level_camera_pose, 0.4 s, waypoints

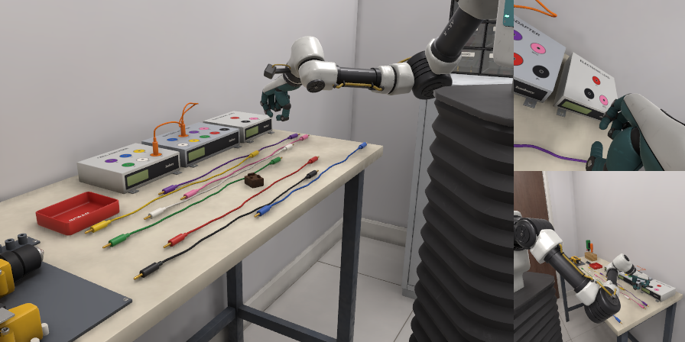R 48 328 1353, 1 99 13, -60 -10 80, 10, tips 17 29 106, 18 64 108, 7 44 74, -10 40 66, -21 39 59. Base. Camera 390, 0 33 94, 100 1 0
R512582588501599513440490580010t500500500i500500500m500500500r500500500l500500500 B500500500

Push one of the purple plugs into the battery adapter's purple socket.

R522584593530589535423501564010l499500500
